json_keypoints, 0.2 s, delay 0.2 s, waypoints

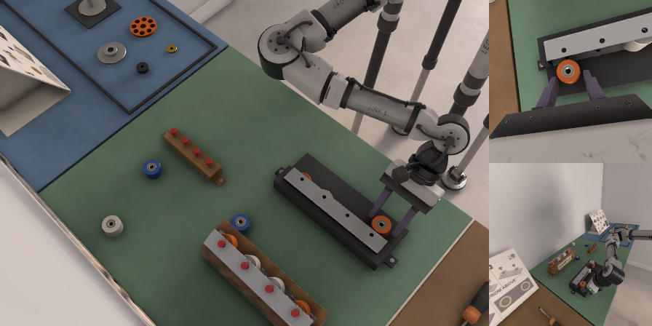R 559 350 31, 59 14 -80, 25 -97 1, 48. Base. Camera 990 577 986, -23 -45 -86, -86 51 -4
{"arm": {"points": [488.6, 333.0, 127.0, 550.5, 383.1, 31.1, 567.4, 317.4, 31.7]}, "base": [0.0, 0.0, 0.000]}

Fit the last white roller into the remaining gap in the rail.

{"arm": {"points": [473.7, 328.2, 127.7, 535.3, 378.8, 31.8, 552.7, 313.2, 32.4]}, "base": [-0.3, 0.4, 0.000]}
